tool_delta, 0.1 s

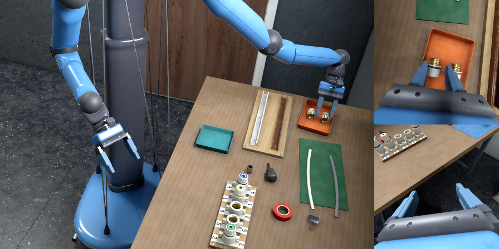R -126 1079 1111, 53 65 -55, -71 -3 -71, 94. L 643 1121 1508, -14 88 -45, -96 0 30, 43. Base. Camera 1959, 5 63 78, 100 -8 0

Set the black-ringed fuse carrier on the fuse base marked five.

R500501500 L496501508 B500500500
